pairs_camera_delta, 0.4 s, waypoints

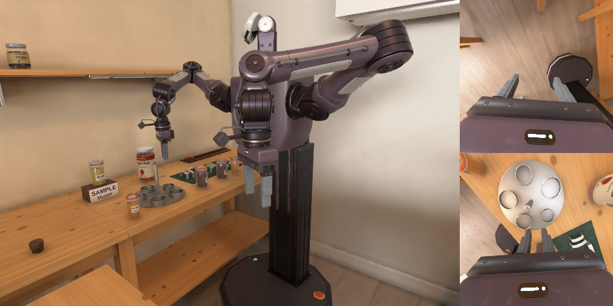R -288 13 1256, 3 97 25, -39 -22 90, 20. L 64 97 659, 4 97 25, -37 -22 90, 73. Base. Camera 494, -3 -97 -25

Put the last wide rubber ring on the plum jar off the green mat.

R: position x=+26 y=-6 z=+133 rotation rx=+0.4 ry=+12.5 rz=+3.2 | L: rotation rx=-0.1 ry=+0.0 rz=+0.0 | base forward=+0 left=+0 turn_left=+0.0
